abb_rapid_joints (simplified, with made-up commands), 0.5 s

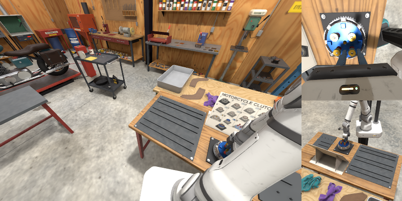R joints 44 17 134 -1 29 -115, 322 -254 958, -1 0 -100, -95 32 0, 32. Torso joints 546. Base. Camera 6 164 1584, 73 12 -68, 17 -99 0
MoveAbsJ [43.8,17.2,134.1,-0.7,28.8,-114.5], v10, fine, tool0;
g_MoveTo 31.9;
Set_torso [546.2];
Set_base [0.0,0.0,0.0];

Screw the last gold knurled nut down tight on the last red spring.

MoveAbsJ [43.7,17.2,134.1,-0.8,28.8,-132.8], v10, fine, tool0;
g_MoveTo 0.0;
Set_base [0.1,0.0,0.0];
